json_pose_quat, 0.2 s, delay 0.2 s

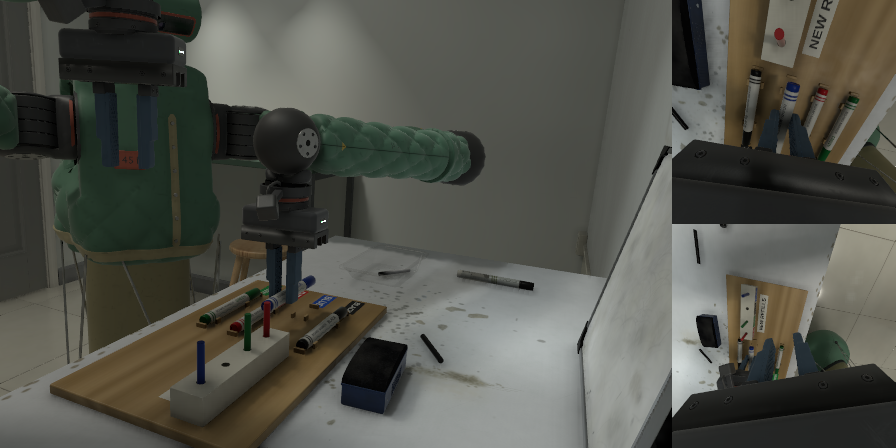R 783 -112 263, 0 0 -100, -47 -88 0, 26. L 729 90 69, 4 0 -100, -77 -64 -3, 15. Base. Camera 1359 -172 320, -86 46 -22, 46 89 5
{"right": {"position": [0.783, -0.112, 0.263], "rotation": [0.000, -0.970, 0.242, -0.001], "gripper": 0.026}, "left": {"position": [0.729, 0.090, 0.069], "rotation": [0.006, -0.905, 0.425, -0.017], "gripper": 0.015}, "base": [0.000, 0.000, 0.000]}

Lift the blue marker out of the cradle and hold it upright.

{"right": {"position": [0.781, -0.111, 0.261], "rotation": [0.001, -0.970, 0.242, 0.006]}, "left": {"position": [0.730, 0.021, 0.118], "rotation": [0.084, -0.906, 0.280, -0.306], "gripper": 0.000}}
